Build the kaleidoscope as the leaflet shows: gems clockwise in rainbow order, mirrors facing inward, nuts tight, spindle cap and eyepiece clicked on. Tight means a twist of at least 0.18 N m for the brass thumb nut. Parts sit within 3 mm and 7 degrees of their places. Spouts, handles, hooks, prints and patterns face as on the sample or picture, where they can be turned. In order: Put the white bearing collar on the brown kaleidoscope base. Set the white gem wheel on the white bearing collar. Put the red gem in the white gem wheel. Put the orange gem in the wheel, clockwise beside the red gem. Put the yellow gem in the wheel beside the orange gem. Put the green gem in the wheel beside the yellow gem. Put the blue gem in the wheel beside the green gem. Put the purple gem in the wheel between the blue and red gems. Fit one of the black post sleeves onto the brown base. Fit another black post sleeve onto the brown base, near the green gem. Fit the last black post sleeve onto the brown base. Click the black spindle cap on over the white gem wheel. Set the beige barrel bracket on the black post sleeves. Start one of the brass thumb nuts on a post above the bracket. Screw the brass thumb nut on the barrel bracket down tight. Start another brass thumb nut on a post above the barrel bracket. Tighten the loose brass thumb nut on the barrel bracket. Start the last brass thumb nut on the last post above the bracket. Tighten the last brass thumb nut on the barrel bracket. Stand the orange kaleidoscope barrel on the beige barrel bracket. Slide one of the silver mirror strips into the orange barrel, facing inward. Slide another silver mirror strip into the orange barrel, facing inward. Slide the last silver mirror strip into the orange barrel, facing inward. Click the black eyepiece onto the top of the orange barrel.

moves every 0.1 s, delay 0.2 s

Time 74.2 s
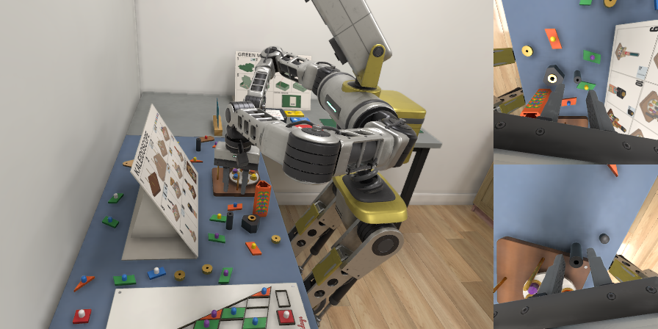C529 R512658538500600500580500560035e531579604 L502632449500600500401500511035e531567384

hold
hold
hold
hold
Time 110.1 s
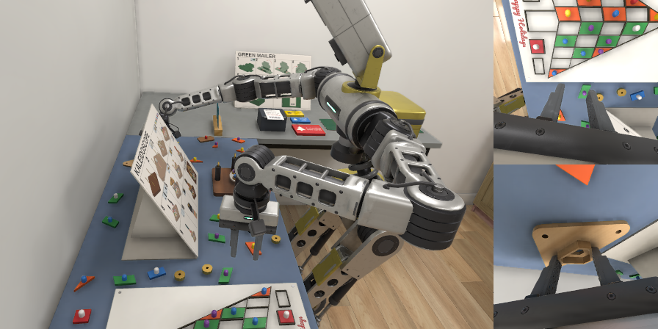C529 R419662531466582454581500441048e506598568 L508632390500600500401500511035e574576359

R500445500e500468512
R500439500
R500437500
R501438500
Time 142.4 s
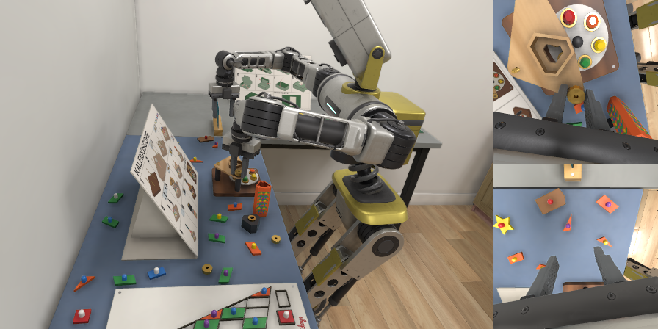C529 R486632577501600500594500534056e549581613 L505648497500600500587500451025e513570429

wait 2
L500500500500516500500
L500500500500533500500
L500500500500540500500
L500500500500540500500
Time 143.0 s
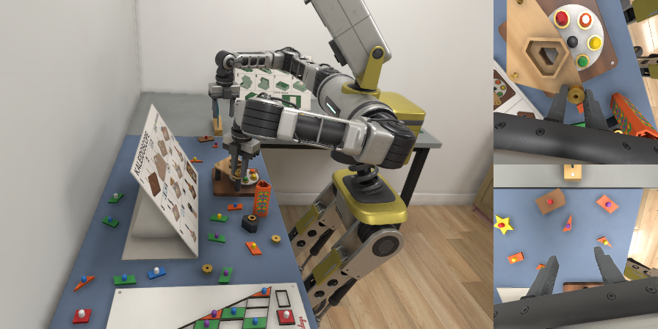C529 R486632577501600500594500534056e549581613 L505648497500600500578500437025e513570429

L500500500500540500500
L500500500500539500500
L500500500500535500500
L500500500500531500500
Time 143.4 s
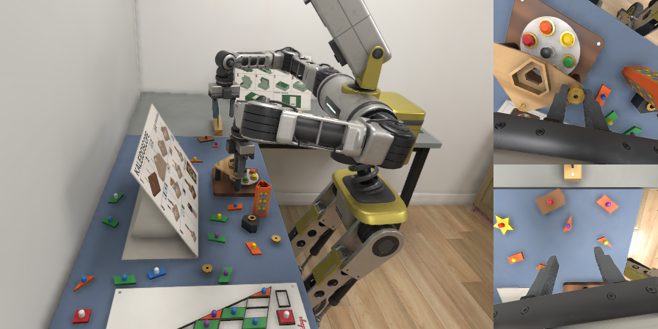C529 R486632577501600500594500534056e549581613 L504648497500600500529500404025e513572428

L500500500500530500500
L500500500500529500500
L500500500500529500500
L500500500500527500500
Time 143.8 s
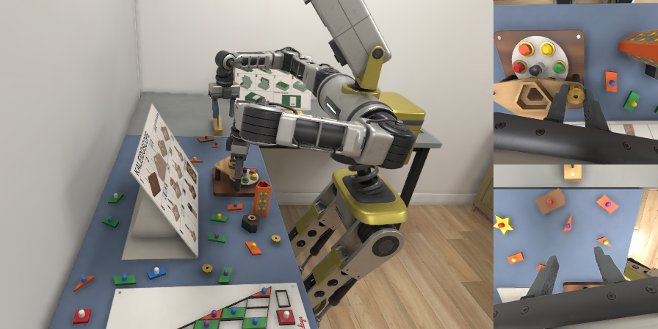C529 R486632577501600500594500534056e549581613 L504648497500600500482500402025e512573428

L500500499500521500500e500497500
L500500499500514500500
L500500499500510500500
L500500499500509500500
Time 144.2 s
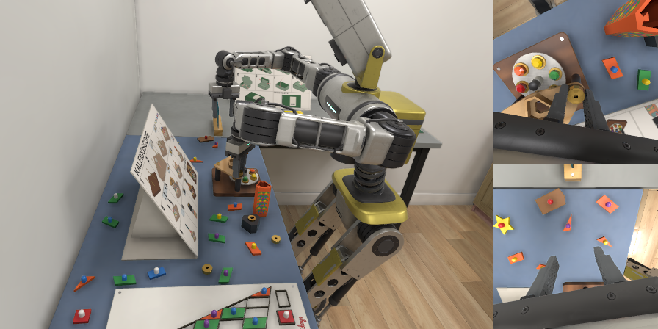C529 R486632577501600500594500534056e549580613 L505648497500600500449500414025e512573428

L500500499500509500500
L500500499500511500500
L500500499500517500500
L500500499500524500500
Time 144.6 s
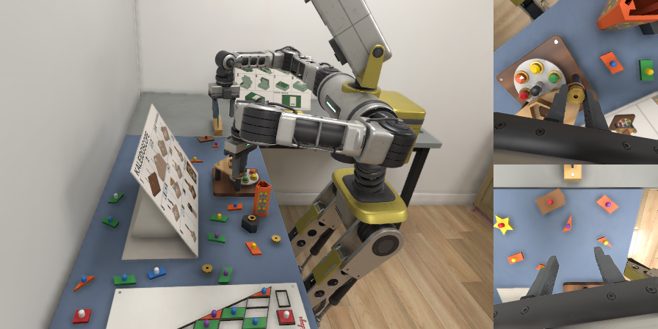C529 R486632577501600500594499534056e549580613 L505648497500600500437500422025e512573428

L500500499500528500500
L500500499500529500500
L500500499500529500500
L500500499500529500500
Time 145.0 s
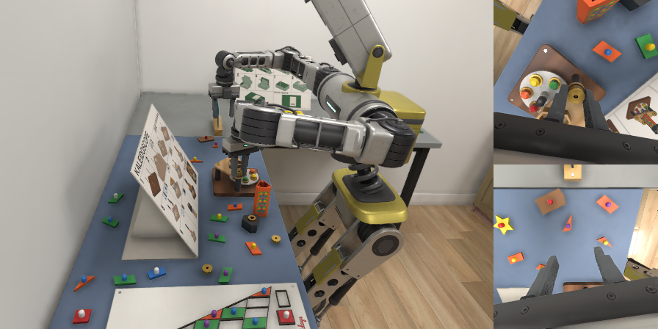C529 R486632577501600500594500534056e549580613 L505648497500600500414500450025e512574428

L500500499500529500500
L500500499500529500500
L499500499500529500500
L499500499500529500500
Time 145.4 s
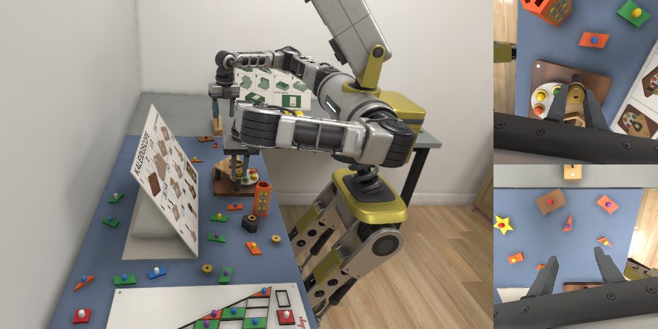C529 R486632577501600500594500534056e549580613 L505648497500600500400500491025e512575428

L499500499500528500500
L499500499500528500500
L499500499500529500500
L499500499500529500500
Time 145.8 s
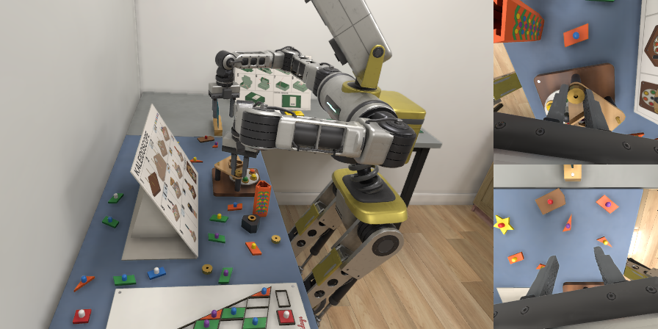C529 R486632577501600500594500534056e549580613 L505648497500600500406500533025e512576428

L499500499500529500500
L499500499500529500500
L499500499500529500500
L499500499500529500500
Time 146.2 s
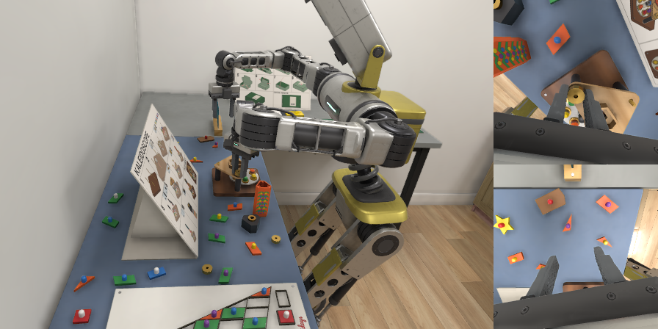C529 R486632577501600500594500534056e549580613 L505648497500600500429500570025e512576428

L499500499500528500500
L499500499500528500500
L499500499500529500500
L499500499500528500500
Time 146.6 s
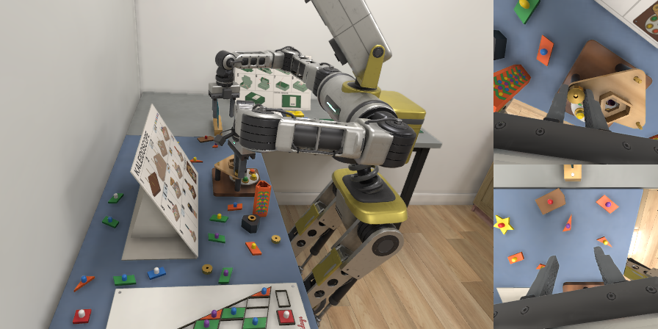C529 R486632577501600500594500534056e549580613 L505648497500600500464500593025e512577427

L499500500500521500500
L499500500500513500500
L499500500500510500500
L499500500500510500500
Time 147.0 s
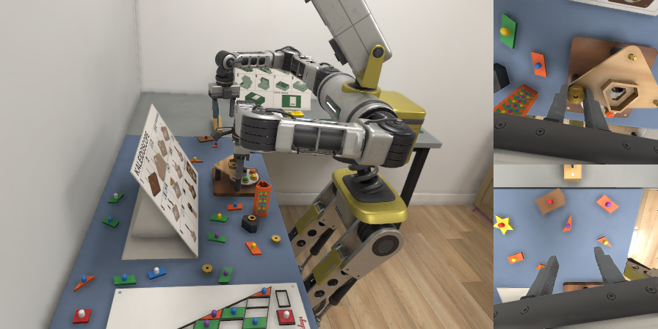C529 R486632577501600500594500534056e549580613 L505648497500600500499500600025e512577427

L499500500500510500500
L499500500500510500500
L499500500501510500500
L499500500500510501500
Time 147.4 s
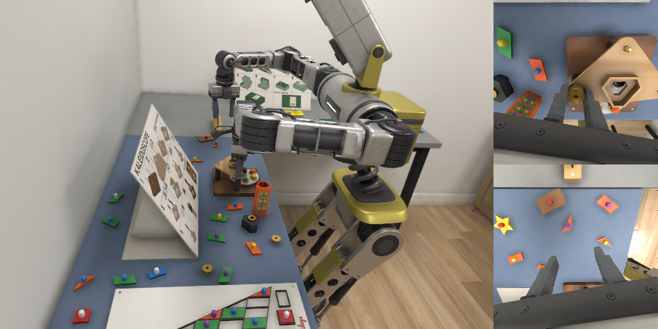C529 R486632577501600500594500534056e549580613 L505648497500600500513500599025e512577427

L499500500500510501500
L499500500501510501500
L500500500500497500500
hold
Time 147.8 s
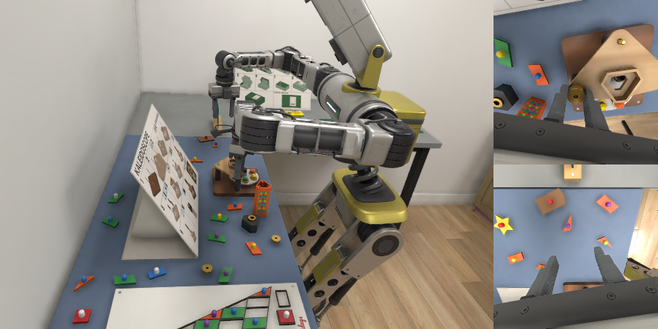C529 R486632577501600500594500534056e549580613 L505648497500600500527500596025e512578427

hold
hold
hold
L500500500500503500500
L500500500500507500500
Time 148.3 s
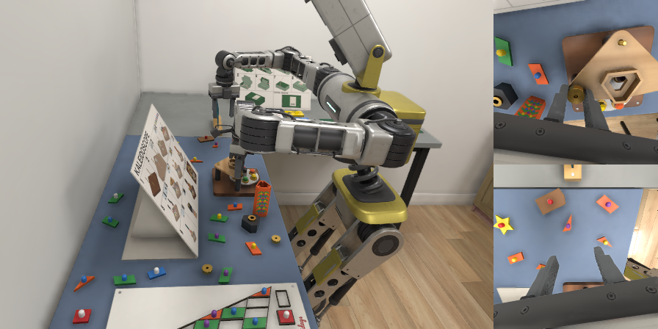C529 R486632577501600500594500534056e549580613 L505648497500600500523500597025e512578427

hold
L500500500500503500500
hold
hold
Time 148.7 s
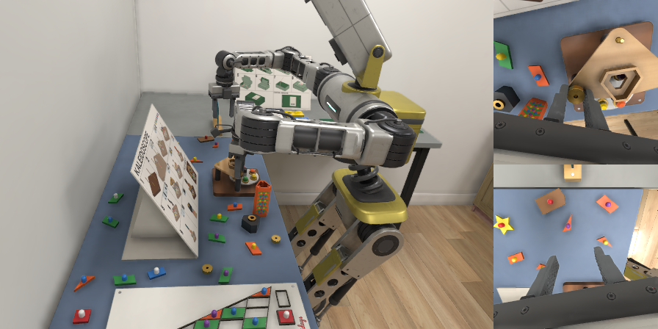C529 R486632577501600500594500534056e549580613 L505648497500600500528500596025e512578427

L500500500500501500510
hold
hold
hold
L500495500
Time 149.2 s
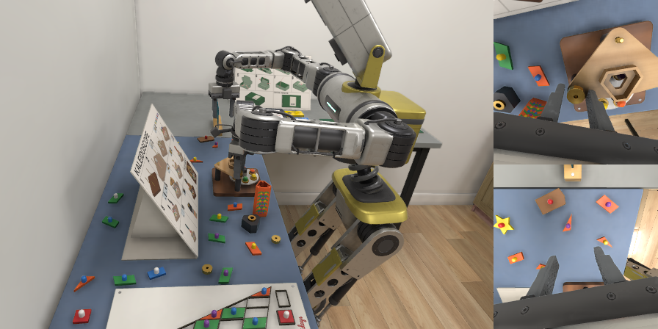C529 R486632577501600500594500534056e549580613 L505648497500600500529500596035e512578427

L500486500
L498481490500493500500
L495484473500481500500
L492492457500470500500
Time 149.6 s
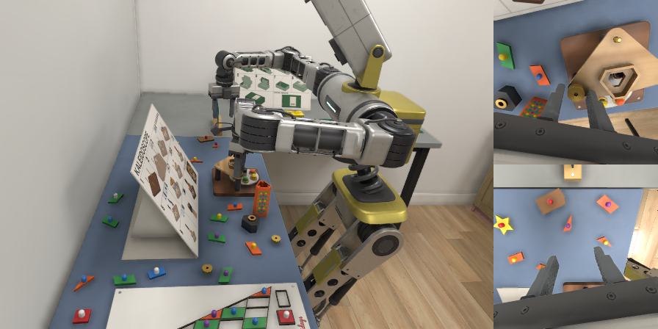C529 R486632577501600500594500534056e549580613 L505646497500600500529500596035e512576427

L491500447500462500500
L490505443500458500503
L490507442500458500500
L489508442500458500500e523501454
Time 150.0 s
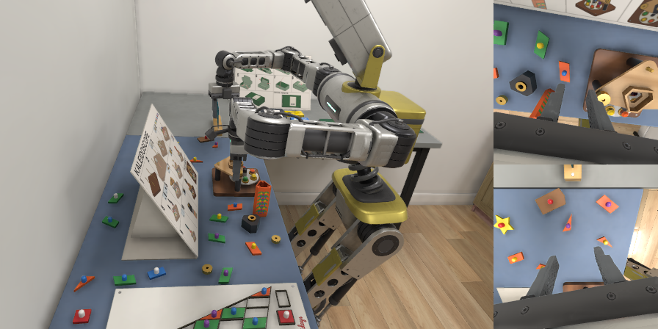C529 R486632577501600500594500534056e549580613 L502642480500600500489500599035e515573411

L490509441500458499500e525499459
L490509441499458499500e527501461
L490509442499458500500e527504466
L490510442499458500500e527505470
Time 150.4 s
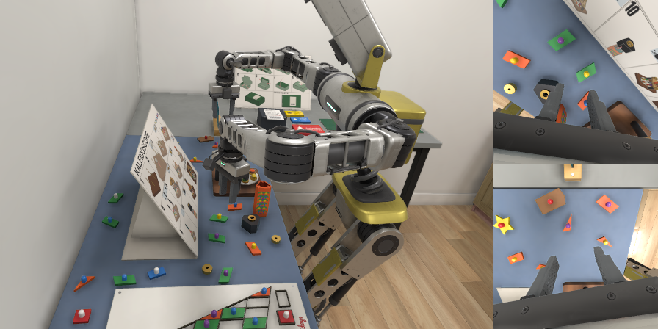C529 R486632577501600500594500534056e549580613 L497645455500600501432500573038e525573391

L489511442500458500500e527504474
L489512443500459500500e526505477
L490513447499462500500
L493514457499469500500
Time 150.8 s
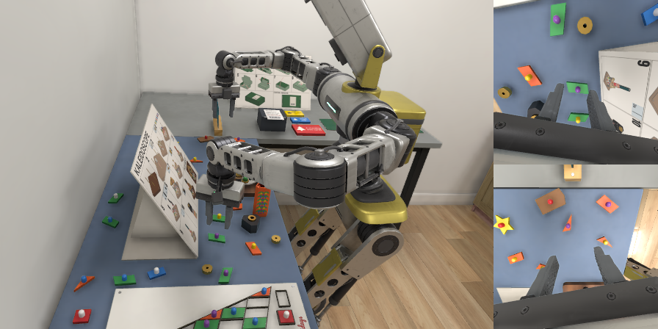C529 R486632577501600500594500534056e549580613 L492649430501600500402501518038e537575377

L495514471499479500500
L497511484500488500500
L499508493500495501500
L500505498
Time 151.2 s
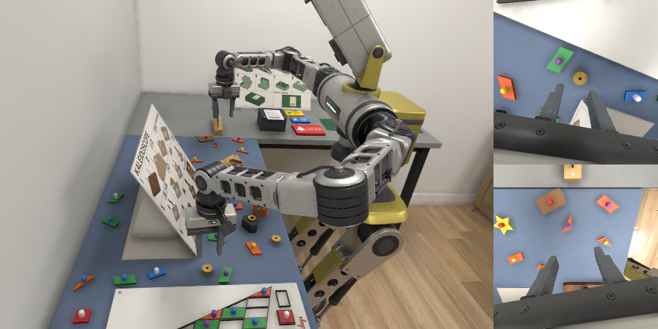C529 R486632577501600500594500534056e549580613 L488655411501600500404501472038e544578371

hold
hold
hold
L500508500
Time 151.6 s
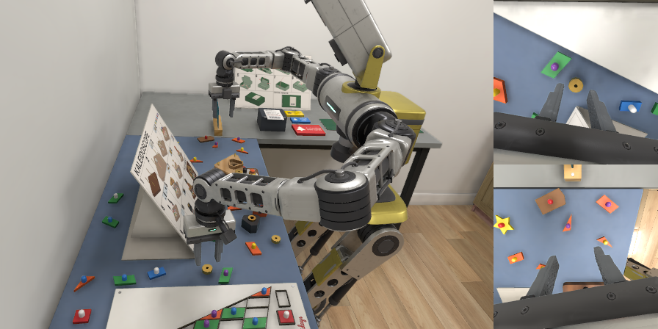C529 R486632577501600500594500534056e549580613 L488658409500600500405500467038e544579370

L500515500
L500518500
L500516501
L500511500
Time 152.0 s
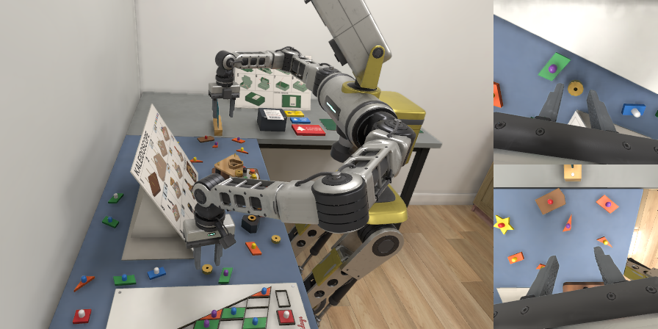C529 R486632577501600500594500534056e549580613 L488662409500600500405500468038e544581371

L500507500
L500503500
hold
L500500500500500500482
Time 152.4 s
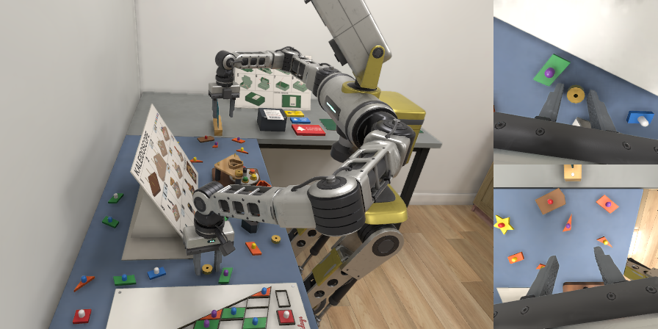C529 R486632577501600500594500534056e549580613 L488666410500600500405500468038e543583372

hold
hold
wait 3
L500490500
L500480503500499500500
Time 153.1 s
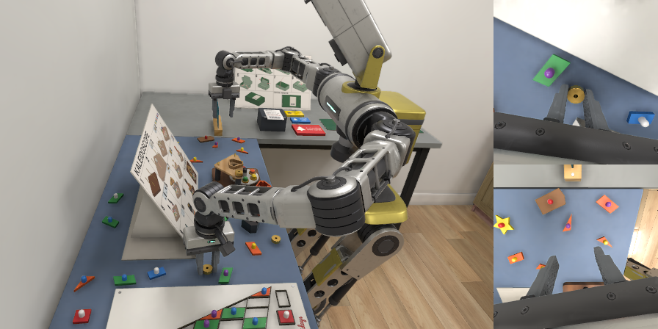C529 R486632577501600500594500534056e549580613 L488666410500600500405500468024e543583372

L500475515500491500500
L499475530500483499500
L498476546500476499500e478488517
L499480555500471500500e473489523
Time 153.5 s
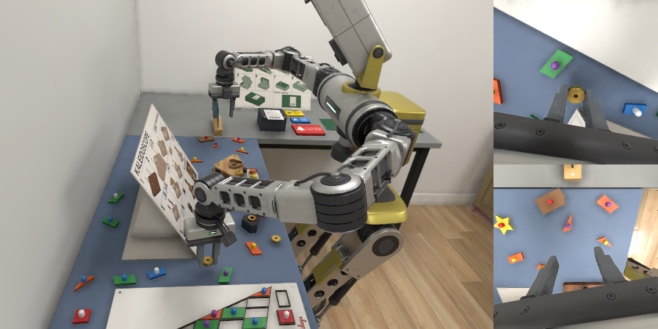C529 R486632577501600500594500534056e549580613 L488659412500600500407500463024e543581371

L499483559500468500500e470491529
L499485559500467500500
L498484559500467500500
L499485560501467500500
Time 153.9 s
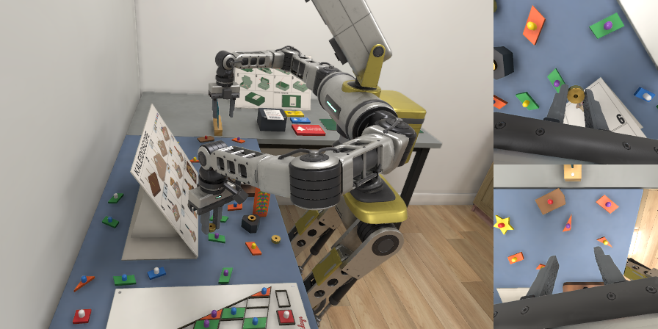C529 R486632577501600500594499534056e549580613 L488651434501600500430500429024e532576381

L499486560501467500500
L499486559500467500500
L498486559500467500500
L498486560500467500500e484490551
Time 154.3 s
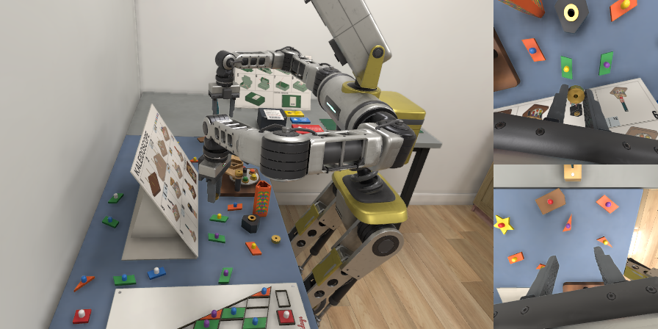C529 R486632577501600500594499534056e549580613 L488644460501600500471500404024e520574398

L499486560500467500500
L499488559500467501500
L499491556501469501500
L499494551501472500500
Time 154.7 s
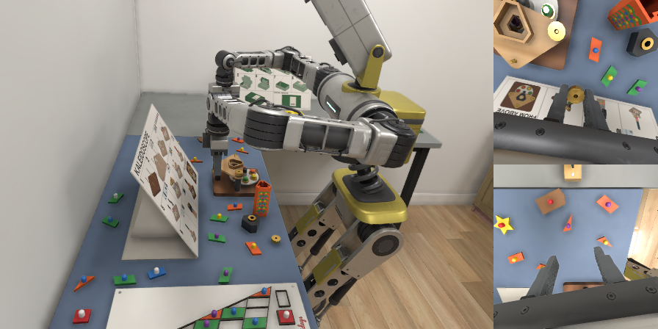C529 R486632577501600500594500534056e549580613 L487638486501600500520500402024e513570420

L499499539501478500500
L499503525500486500500
L500505512500493500500
L500505505500497500500
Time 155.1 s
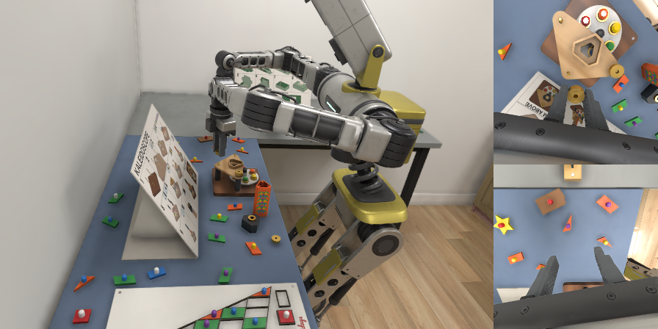C529 R486632577501600500594499534056e549580613 L487635508500600500557500418024e513570441

hold
L500501500
hold
hold
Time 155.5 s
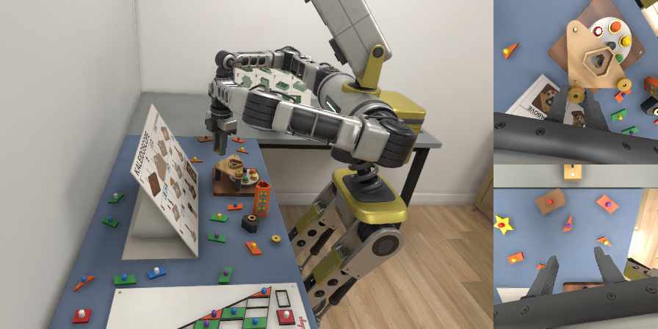C529 R486632577501600500594500534056e549580613 L487637511500600500563500422024e514572445

L500508499
L500516499
L499518500
L499515500
L500512500
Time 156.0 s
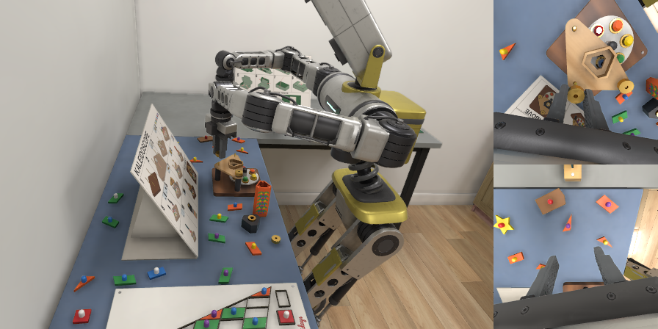C529 R486632577501600500594500534056e549580613 L487641511501600500563500422024e513573445

L500508500
L500506500
L500506500
hold
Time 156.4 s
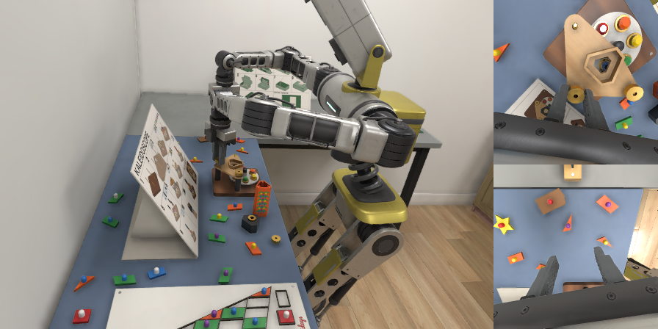C529 R486632577501600500594500534056e549580613 L487646511500600500563500422024e513576445

L500501500
hold
hold
L500501500500523500500
L500501500500546500500
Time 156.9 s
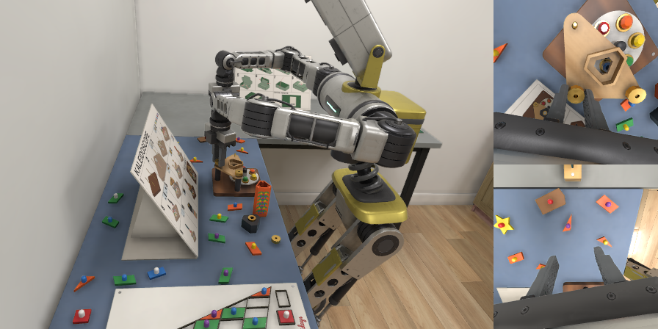C529 R486632577501600500594500534056e549580613 L487647511500600500563500422024e513577446

L500501500500555500500
L500501500501556500500
L500501500501557500500
L500501500500557500500
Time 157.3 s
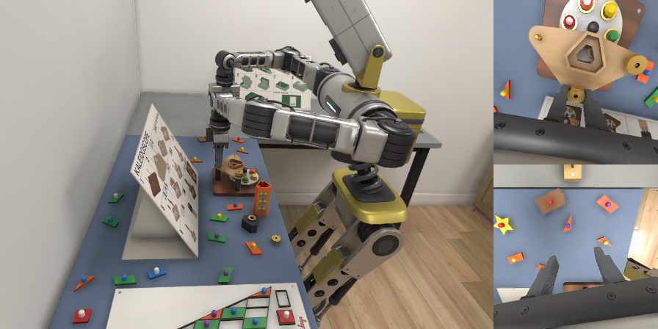C529 R486632577501600500594500534056e549580613 L487647511500600500504500400024e513578446

L500501500501556500500
L500501500501556500500
L500501500500557500500
L500501499500557500500
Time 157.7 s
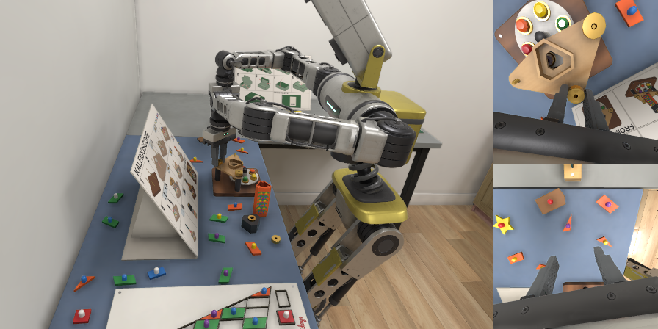C529 R486632577501600500594500534056e549580613 L487647511500600500429500430024e513579445

L500501499500556500500
L500501499500556500500
L500501499500556500500
L500501499500556500500
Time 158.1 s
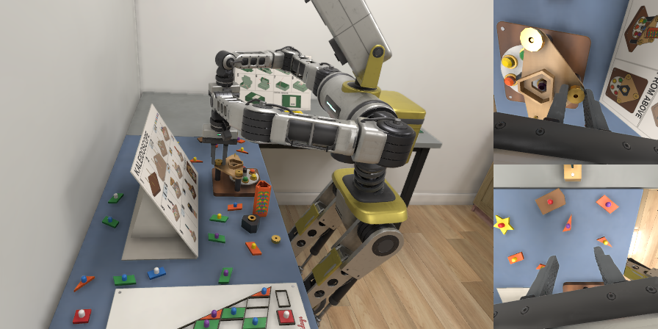C529 R486632577501600500594500534056e549580613 L487647511500600500400500506024e513580445

L500501499500556500500
L500501499500556500500
L500501499500556500500
L499501500500556500500
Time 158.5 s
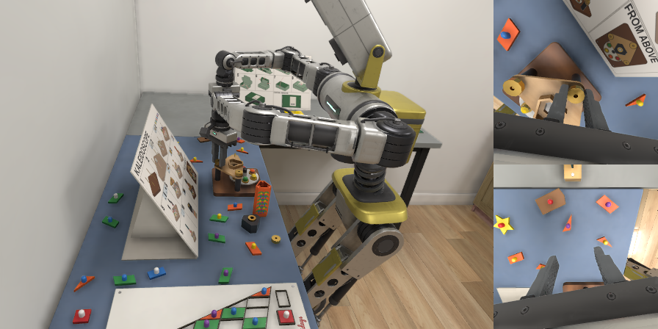C529 R486632577501600500594500534056e549580613 L487647511500600500437500578024e513581445

L499501500500556500500
L499501500500556500500
L499501500500556500500
L499501500500552500510
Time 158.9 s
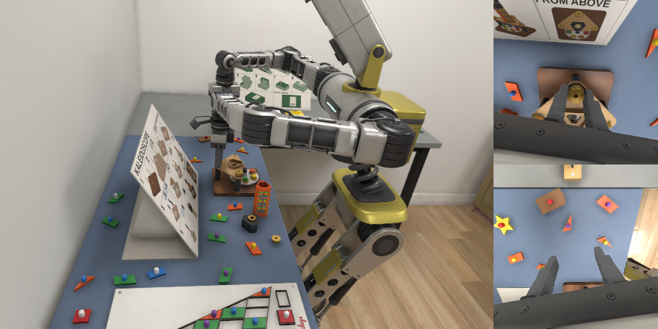C529 R486632577501600500594500534056e549580613 L487647511500600500516500599024e513582445

L499501500500533500508
L500501500500512500500
hold
L500500500500496500500
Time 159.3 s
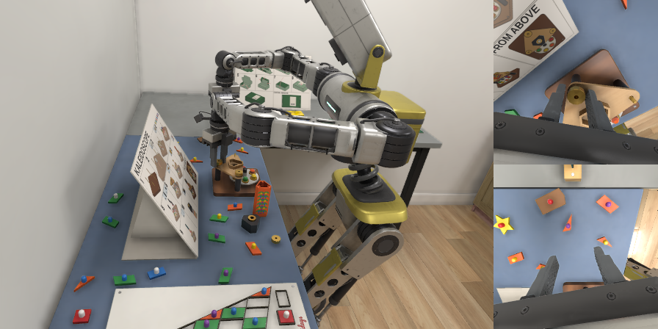C529 R486632577501600500594499534056e549580613 L487648511500600500569500572032e513582445

L500500500500477500500
L500500500500457500500
L500500500500448500500
L500500500500447500500
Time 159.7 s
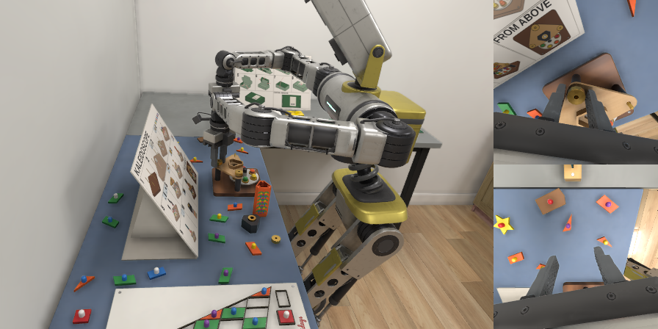C529 R486632577501600500594500534056e549580613 L487648511500600500551500586032e513582444

L500500500500446500500
L500500500500446500500
L500500500500446500500
L500499500500446500500
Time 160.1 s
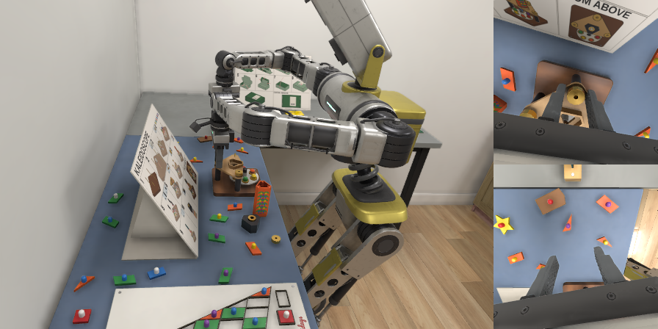C529 R486632577501600500594500534056e549580613 L487648511500600500474500597032e513582445

L500499500500446500500
L500500500500446500500
L500500500500446500500
L500500500500446500500
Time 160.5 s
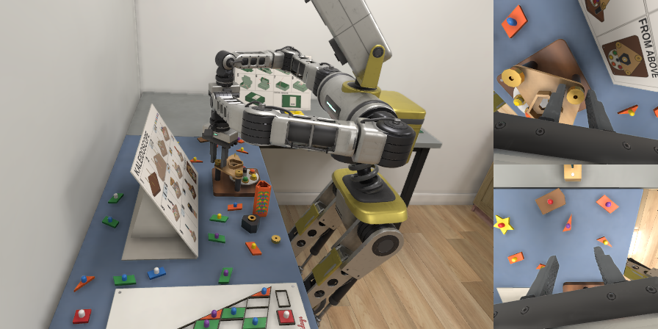C529 R486632577501600500594500534056e549580613 L487648511500600499412500548032e513582445

L500500500500446500500e500495500
L500500500500446500500
L500500500500446500500
L500501500500446500500
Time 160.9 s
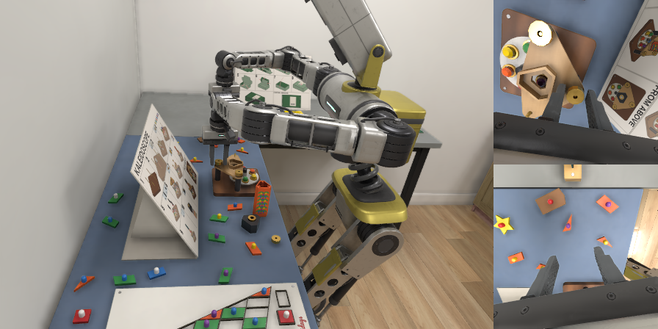C529 R486632577501600500594500534056e549580613 L487648511500600500404500470032e513580445

L500500500500446500500
L500500500500446500500
L500500500500446500500
L500500500500446500500
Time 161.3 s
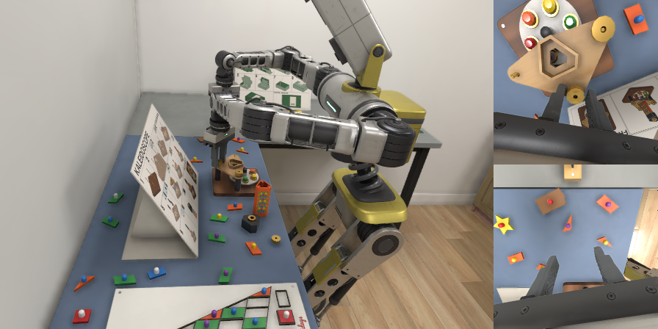C529 R486632577501600500594500534056e549580613 L487648511500600500455500411032e513579445

L500500500500446500500
L500500500500446500500
L500500500500446500500
L500500500500446500500
